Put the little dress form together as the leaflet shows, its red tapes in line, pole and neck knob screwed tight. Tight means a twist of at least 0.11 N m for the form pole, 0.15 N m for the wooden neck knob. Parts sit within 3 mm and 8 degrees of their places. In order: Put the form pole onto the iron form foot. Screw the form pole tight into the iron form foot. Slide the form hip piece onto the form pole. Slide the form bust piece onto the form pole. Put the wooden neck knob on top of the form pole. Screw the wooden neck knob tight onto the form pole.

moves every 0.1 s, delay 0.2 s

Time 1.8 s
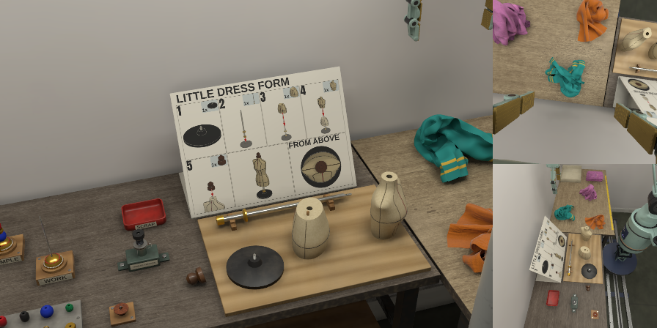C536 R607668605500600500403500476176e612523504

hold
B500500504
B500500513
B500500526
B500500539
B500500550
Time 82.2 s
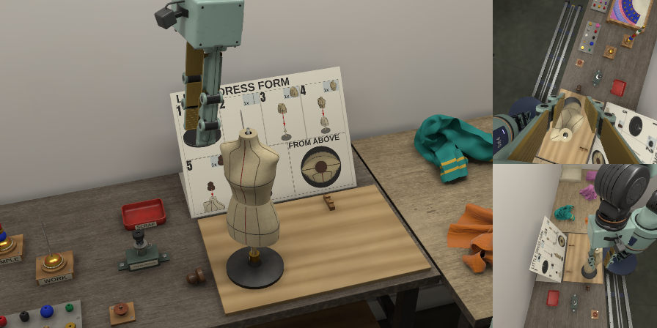C536 R465656492488599488445504583050e559510448

R490530499499463501500
R493530499499463502500
R495531499499463501500
R495531499499462501500
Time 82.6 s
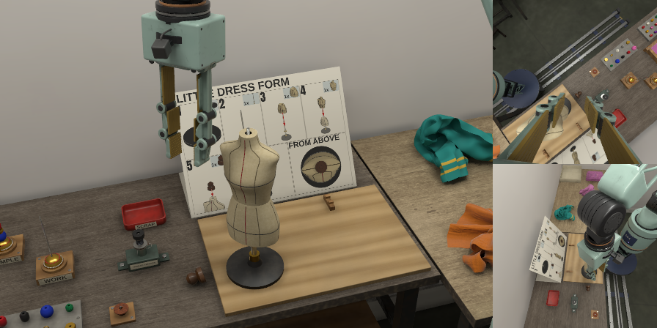C536 R460669491497598481408504540050e545518455

R495531500499462501500
R497531500499462501500
R495531500500463501500
R495531500500463501500
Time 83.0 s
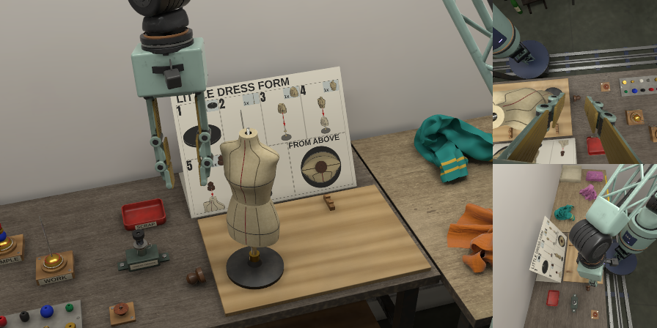C536 R458682491507598480402504482050e532526461

R496530499500462500500
R495530500500462501500
R494531499500463501500
R496531500500463501500
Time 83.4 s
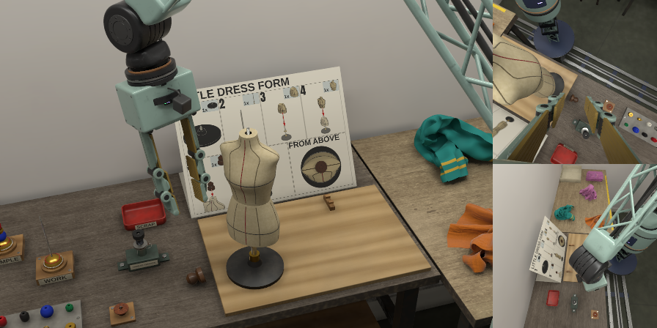C536 R456696491517598486427502431050e520535462

R495531500500462501500
R495530500500462501500
R495531500500462501500
R495533499500464501500
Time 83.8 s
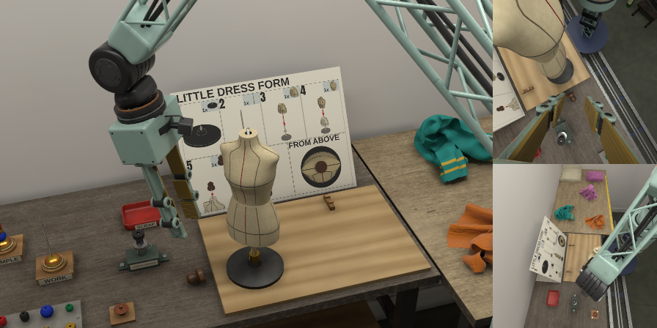C536 R454710491522597495477501403050e510542461

R494539499500468501500
R493543499500473501500
R494535500501485502500
R496522500501495502500
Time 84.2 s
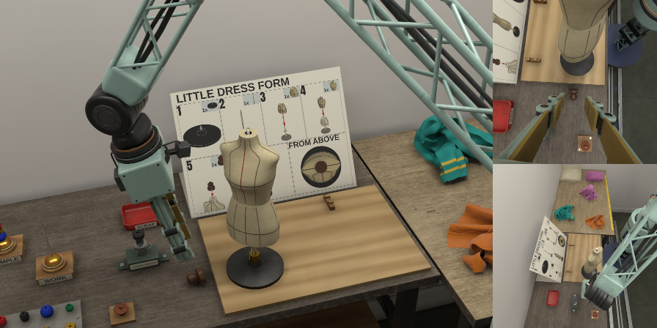C536 R451727490522597505526499403050e500551459

R499509500
hold
hold
R500500500
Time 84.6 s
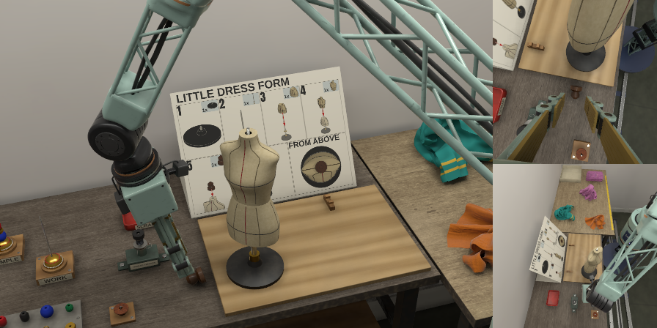C536 R450733490520598506531500405050e497554459

R500503500
R502511500
R504520500
R506526501
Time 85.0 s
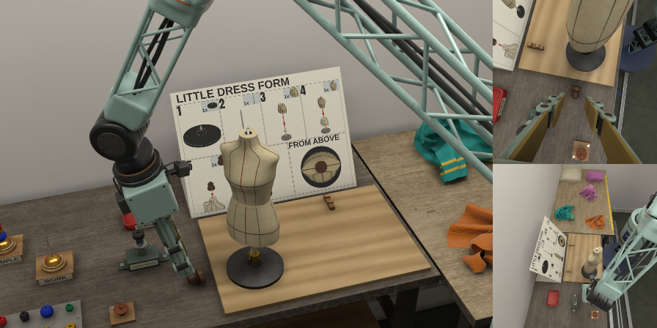C536 R450735490520598506530500405050e496555460

R505526502
R503519502
R502511501
hold
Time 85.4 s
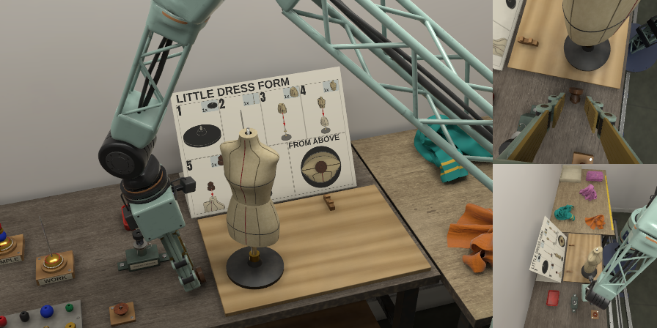C536 R452745491520598506530500405050e492561463

hold
hold
R500500500500500500460
R500500500500500500460
R500500500500500500460
